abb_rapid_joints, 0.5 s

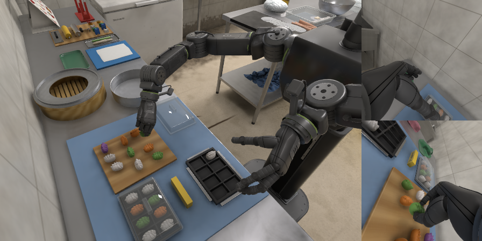R joints 63 63 -63 92 91 -51 -50, 587 -300 96, 33 -12 -94, 43 90 3, 5, tips 12 26 104, 13 51 105, 5 36 58, -8 35 51, -18 34 46. L joints 134 32 -120 125 -128 69 3, 545 59 315, 65 -59 -48, -61 -78 14, 81, tips 13 10 103, 18 -89 104, 3 -90 105, -11 -90 102, -24 -88 86. Torso joints 707. Camera 772 182 671, -40 -57 -72, -82 57 0
T_ROB_R: MoveAbsJ [62.8,62.9,-62.7,91.9,91.0,-51.3,-50.0], vmax, fine, tool0;
T_ROB_R: g_MoveTo 5.4;
T_ROB_R: Set_thumb [12.3,25.8,103.8];
T_ROB_R: Set_index [13.0,51.3,104.7];
T_ROB_R: Set_middle [5.3,36.3,57.7];
T_ROB_R: Set_ring [-8.1,34.7,51.1];
T_ROB_R: Set_little [-18.2,33.8,46.2];
T_ROB_L: MoveAbsJ [134.4,32.2,-120.3,125.0,-127.7,68.9,3.0], vmax, fine, tool0;
T_ROB_L: g_MoveTo 80.6;
T_ROB_L: Set_thumb [12.7,10.3,103.3];
T_ROB_L: Set_index [17.7,-89.0,104.3];
T_ROB_L: Set_middle [3.3,-89.5,105.3];
T_ROB_L: Set_ring [-10.5,-90.1,102.1];
T_ROB_L: Set_little [-23.6,-87.9,85.7];
Set_torso [707.3];

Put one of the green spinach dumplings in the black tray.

T_ROB_R: MoveAbsJ [65.4,60.1,-66.0,103.6,85.1,-52.6,-39.7], vmax, fine, tool0;
T_ROB_R: g_MoveTo 0.0;
T_ROB_R: Set_thumb [12.6,29.5,102.9];
T_ROB_R: Set_index [13.0,49.1,104.1];
T_ROB_R: Set_middle [5.2,36.2,58.3];
T_ROB_R: Set_ring [-8.1,34.8,51.0];
T_ROB_R: Set_little [-17.7,33.3,46.6];
